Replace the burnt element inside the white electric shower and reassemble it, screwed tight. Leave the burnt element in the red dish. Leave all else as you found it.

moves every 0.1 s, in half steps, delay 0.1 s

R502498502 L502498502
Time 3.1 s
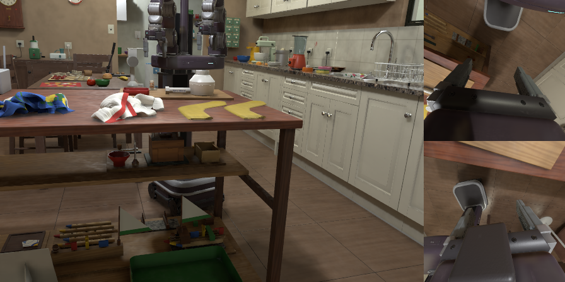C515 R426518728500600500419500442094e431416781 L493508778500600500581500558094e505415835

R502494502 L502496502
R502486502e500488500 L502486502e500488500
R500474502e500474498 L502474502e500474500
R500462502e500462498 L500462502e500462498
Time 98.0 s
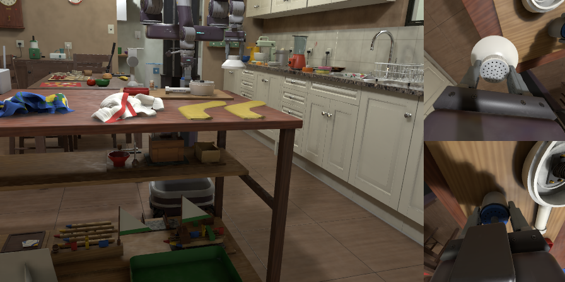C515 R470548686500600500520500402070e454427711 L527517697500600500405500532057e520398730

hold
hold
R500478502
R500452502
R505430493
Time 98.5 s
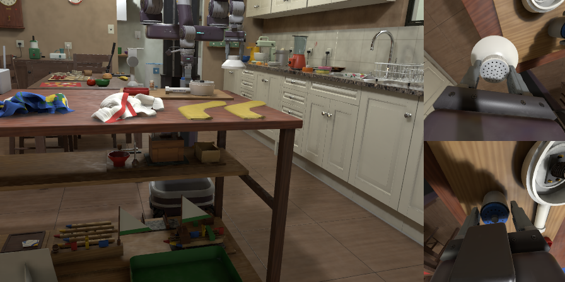C515 R471545686500600500520500402070e454426711 L527517697500600500405500532057e520398730

R513422483
R528438459
R546464437
R556488423500500500500
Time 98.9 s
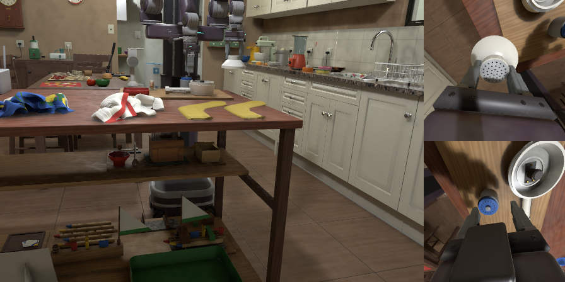C515 R475531680500600500520500402070e453416714 L527517698500600500405500532057e520398730

R558496423
R549502431
R541508443
R528516459
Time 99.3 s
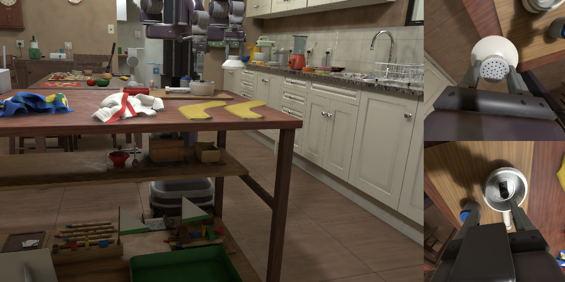C515 R486531664499600501520501402070e457427709 L527517697500600500405500532057e520398730

R518522476
R508518488
hold
hold
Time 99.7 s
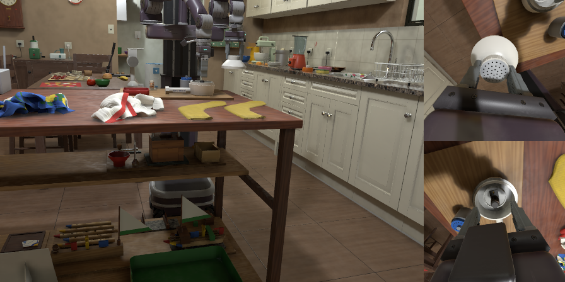C515 R490535659500600500520501402070e459437707 L527517697500600500405500532057e520398730

hold
R498514502500500500474
R498530502
R498542502
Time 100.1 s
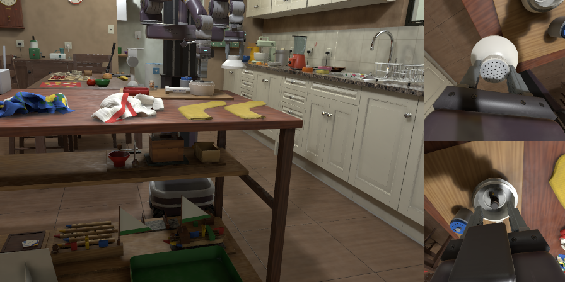C515 R490537659500600500520500402045e459438706 L527517697500600500405500532057e520398730

R498540500498500498500
R498536502
R498526502
hold
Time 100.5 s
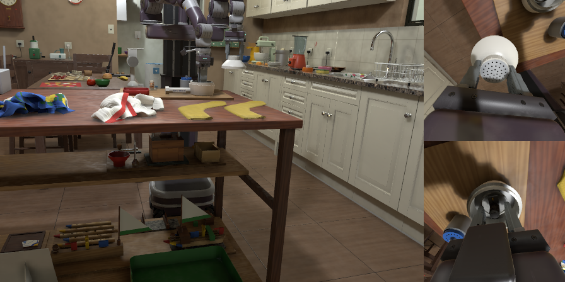C515 R490545659500600500520500402044e459445706 L527517697500600500405500532057e520398730

hold
hold
hold
R498498502500500500460
R498498502500500500460
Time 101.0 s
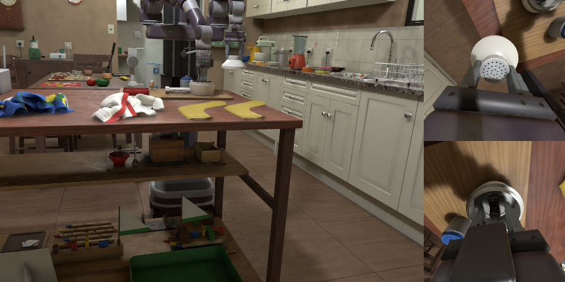C515 R490546659500600500520500402044e459447706 L527517697500600500405500532057e520398730

R498498502500500500461
hold
R496494503
R496470501500504500500
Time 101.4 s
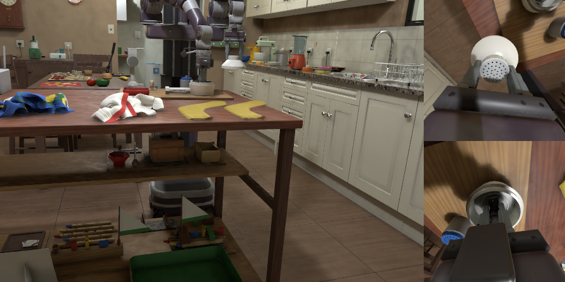C515 R490546659500600500520500402021e459447706 L527517697500600500405500532057e520398730

R494442501500510500500
R479422498500526500500
R458420492500544500500
R429442484502554500500
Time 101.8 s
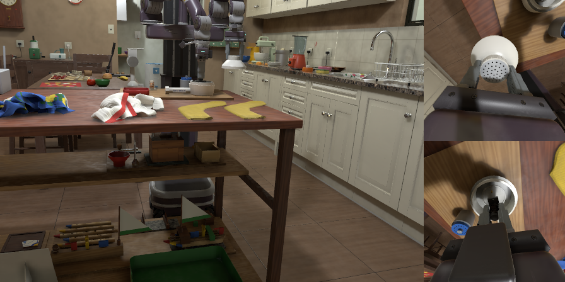C515 R487534659500600499507499400021e458437706 L527517697500600500405500532057e520398730

R408466478502558500500
R397486476502558502500
R395494477500556502500
R395500477500556502500
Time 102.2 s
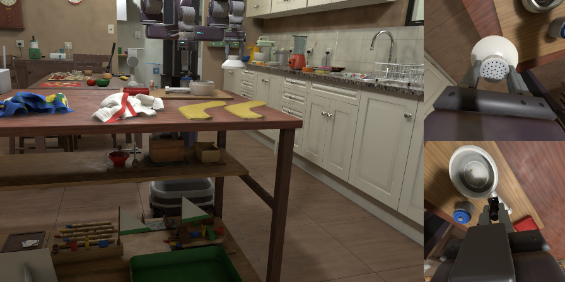C515 R469528654500600500466500406021e448427704 L527517697500600500405500532057e520398730

R395498477500558502500
R397498476500558502500
R397498476498556500500
R397500476498556500500
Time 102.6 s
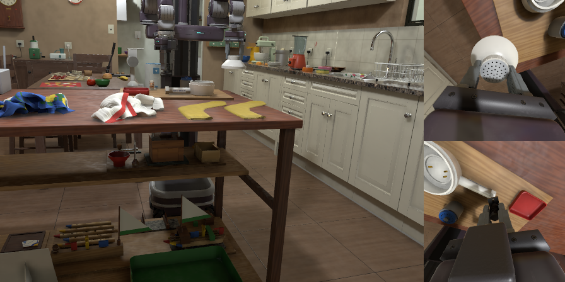C515 R447528648500600500431501428021e435425700 L527517697500600500405500532057e520398730

R397504476500556502500
R401514477500556502500
R408526478500554500500
R434542485498548500500
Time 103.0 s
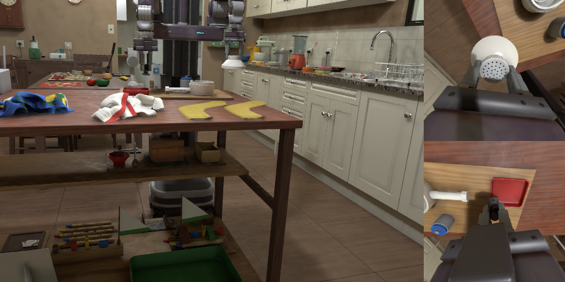C515 R426531643500600500408500461021e423427697 L527517697500600500405500532057e520398730

R462556492498538502500
R485554499498522502500
R498542500
R502522502
